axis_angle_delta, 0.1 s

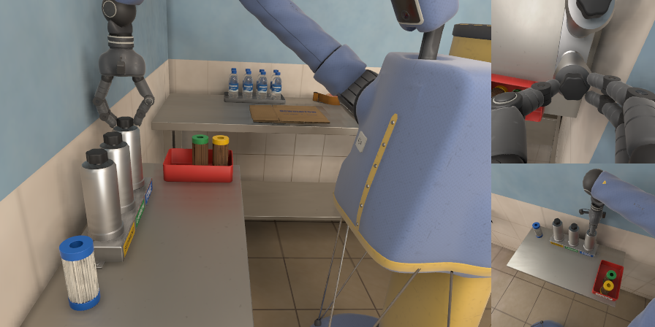R 770 -152 238, 3 0 -100, 100 8 3, 39, tips 0 -31 177, 15 30 178, -15 30 178. Base. Camera 583 807 511, -13 -91 -39, -99 12 5

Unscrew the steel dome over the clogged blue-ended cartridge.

position: 0.0 0.1 0.0; rotation: 0.07 0.97 -0.23 1.8; gripper: 3.3; thumb: 0.0 0.5 0.0; index: 0.0 -0.3 0.0; middle: 0.0 -0.3 -0.1
base: 0.0 0.0 0.0
